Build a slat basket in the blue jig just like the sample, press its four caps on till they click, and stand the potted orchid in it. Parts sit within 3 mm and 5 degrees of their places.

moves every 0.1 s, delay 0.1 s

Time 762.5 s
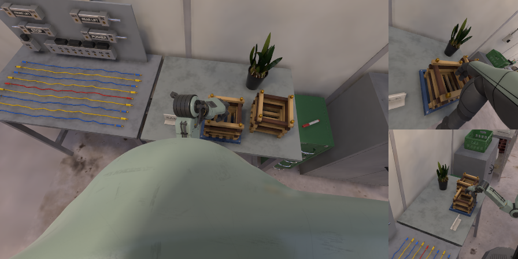C564 R512675348500600500579500561115t519469637i529643635m506637639r482595635e495665254

Rm500506495
Rt502498497r503507495
Rt500499498
R500500503500499499500t499506505i500498502m500498502r500500502
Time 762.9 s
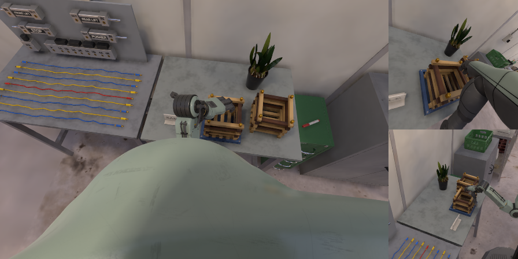C564 R512675348500600500579500561115t520457627i527655626m506655627r483654624e495665254

R502499515499496496500t500512510i500495505m500494506r500494506
R505497529497492492500t500512510i500492509m500491509r500490509
R507496541496489488500t500510507i500490510m500489510r500489509
R507496549495487486500t500509506i500489510m500488510r500489509
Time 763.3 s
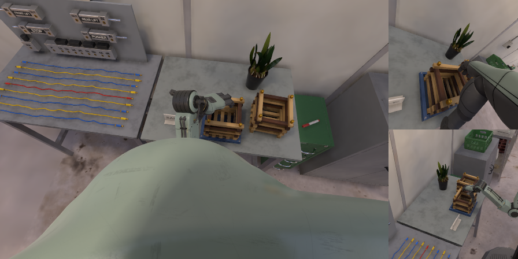C564 R514674354506600498575497566115t519466635i527651631m506650632r483650628e494664260

R508495551495486485500i500488509m500488509r500489509
R509494550496486485500i500493505m500494504r500495504
R512495549496485485500t500502501i500494504m500495503r500495503
R514495548496485485500t500502501
